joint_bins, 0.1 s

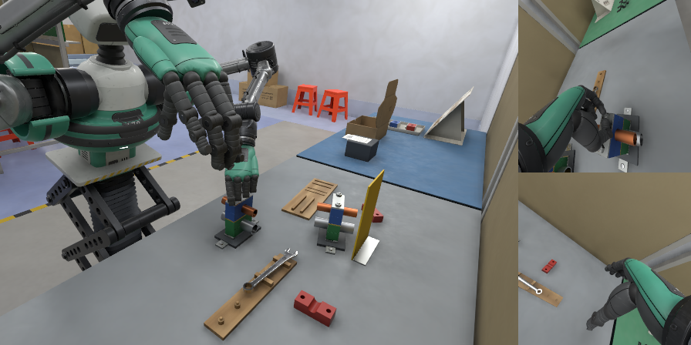R joints 113 43 -66 81 -110 93 -147, 631 -228 360, 0 0 -100, 100 0 0, 96, tips 15 -12 123, 21 106 124, 4 106 125, -13 107 122, -28 104 102. L joints 127 41 -120 116 88 -35 21, 488 25 108, 1 1 -100, -57 82 0, 1, tips 17 -34 106, 19 -58 109, 7 -43 67, -10 -40 59, -22 -40 54. Torso joints 171. Base. Camera 889 -473 483, -51 76 -42, 81 58 6

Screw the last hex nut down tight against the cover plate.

127 128 128 128 128 128 128 255 128 128 128 128 128 128 128 128 128 128 128 128 128 128 128 104 130 153 116 147 110 78 0 128 128 128 128 128 128 128 128 128 128 127 127 128 128 127 129 128 128 128
